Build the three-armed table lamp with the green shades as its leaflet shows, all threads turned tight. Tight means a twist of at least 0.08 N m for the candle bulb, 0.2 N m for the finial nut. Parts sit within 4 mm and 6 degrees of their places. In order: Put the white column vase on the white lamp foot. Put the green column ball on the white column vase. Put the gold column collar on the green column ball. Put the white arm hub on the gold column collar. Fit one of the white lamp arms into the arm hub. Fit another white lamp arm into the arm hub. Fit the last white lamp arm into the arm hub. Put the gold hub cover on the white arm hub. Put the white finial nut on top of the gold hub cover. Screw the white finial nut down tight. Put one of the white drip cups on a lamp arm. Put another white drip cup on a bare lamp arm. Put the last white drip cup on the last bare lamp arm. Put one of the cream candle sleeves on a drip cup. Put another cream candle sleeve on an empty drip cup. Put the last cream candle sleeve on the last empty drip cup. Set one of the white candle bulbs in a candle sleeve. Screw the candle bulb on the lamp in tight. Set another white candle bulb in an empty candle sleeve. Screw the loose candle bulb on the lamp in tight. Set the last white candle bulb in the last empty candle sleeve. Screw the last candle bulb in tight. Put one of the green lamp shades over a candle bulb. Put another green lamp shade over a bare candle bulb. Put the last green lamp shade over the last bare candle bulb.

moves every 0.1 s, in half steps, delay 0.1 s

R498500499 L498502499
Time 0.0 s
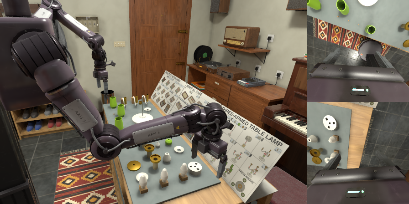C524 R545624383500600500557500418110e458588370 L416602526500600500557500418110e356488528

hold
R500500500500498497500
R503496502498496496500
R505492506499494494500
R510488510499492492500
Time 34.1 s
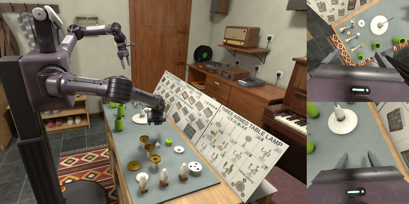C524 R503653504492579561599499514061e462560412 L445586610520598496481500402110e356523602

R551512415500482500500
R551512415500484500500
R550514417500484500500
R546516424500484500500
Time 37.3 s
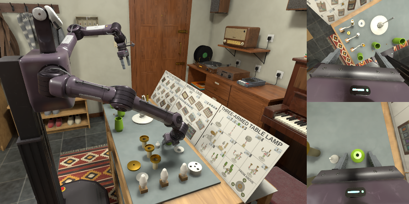C524 R520670482479579558594500533061e464574424 L445585610520598496481500402110e356523602

hold
R497502498
hold
hold
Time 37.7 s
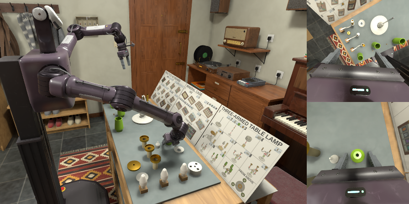C524 R520670482479579558594500533053e463574424 L445586610520598496481500402110e356523602

R498500499501500498460
R498500499501500498460
R496498499
R492482507
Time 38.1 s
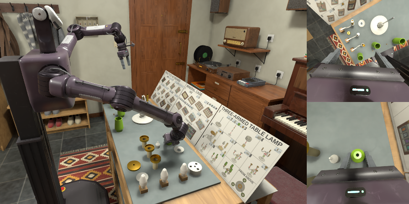C524 R520670482480579558594500533040e463573424 L445586610520598496481500402110e356523602

R488464519
R476450540500500500500
R463442557
R457440568
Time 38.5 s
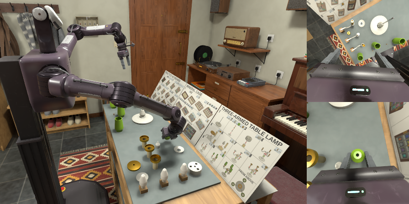C524 R515659491480579558594500533040e464565420 L445585610520598496481500402110e356523602

R455440574
R454442576
R455442577
R454444578e504468524
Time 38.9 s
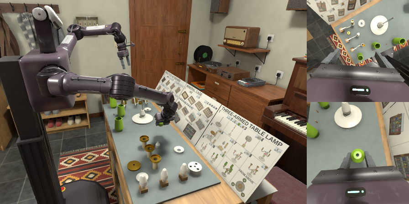C524 R505646508480579558594500533040e464558420 L445586610520598496481500402110e356523602

R453446577
R453446577
R453446577
R454446578
